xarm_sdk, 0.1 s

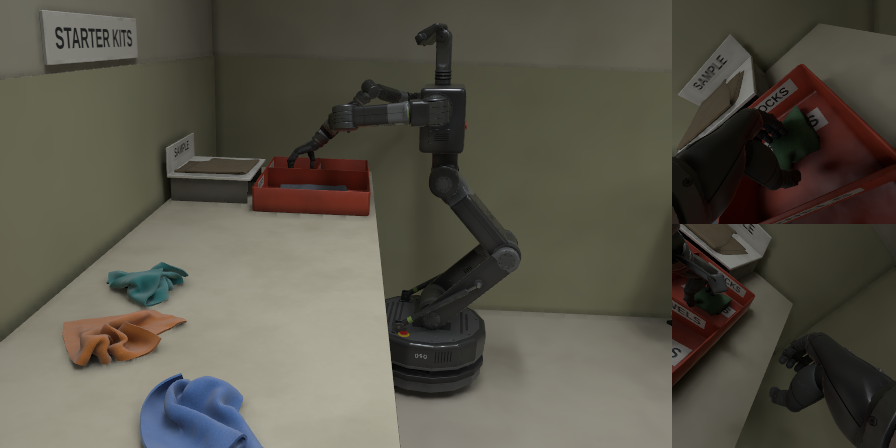R 455 -311 202, 9 1 -100, 99 15 9, 40, tips 15 19 124, 21 74 125, 4 74 125, -13 75 122, -28 77 109. L 579 -38 57, 8 2 -100, -98 -17 -8, 60, tips 15 -10 125, 21 -84 126, 5 -85 125, -12 -84 122, -27 -87 109. Base. Camera -38 2471 602, 17 -94 -29, -98 -19 4
right.set_servo_cartesian([454.8, -311.3, 202.0, 175.0, 0.2, 98.5])
right.set_gripper_position(351)
right.move_thumb(15.1, 19.4, 124.0)
right.move_index(20.7, 73.8, 125.1)
right.move_middle(4.1, 74.3, 125.0)
right.move_ring(-12.8, 74.9, 121.7)
right.move_little(-27.6, 77.3, 108.7)
left.set_servo_cartesian([579.0, -38.0, 57.0, -175.1, 0.2, -80.4])
left.set_gripper_position(532)
left.move_thumb(14.9, -9.5, 124.6)
left.move_index(20.9, -84.1, 125.6)
left.move_middle(4.5, -85.1, 124.7)
left.move_ring(-12.5, -84.5, 122.0)
left.move_little(-27.2, -86.6, 109.0)
base.move(0.0, 0.0, 0.0)

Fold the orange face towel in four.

right.set_servo_cartesian([454.7, -311.3, 202.1, 175.0, 0.2, 98.5])
right.set_gripper_position(352)
right.move_thumb(15.2, 19.2, 124.0)
right.move_index(20.6, 74.4, 124.8)
right.move_middle(4.1, 74.0, 124.7)
right.move_little(-27.5, 77.3, 108.7)
left.set_servo_cartesian([578.5, -38.5, 70.8, -175.2, 0.2, -80.4])
left.move_thumb(14.9, -9.7, 124.6)
left.move_index(21.0, -84.0, 125.6)
left.move_middle(4.5, -84.8, 124.7)
left.move_ring(-12.3, -84.3, 121.9)
left.move_little(-27.7, -85.9, 109.8)
base.move(0.1, -0.2, 0.0)
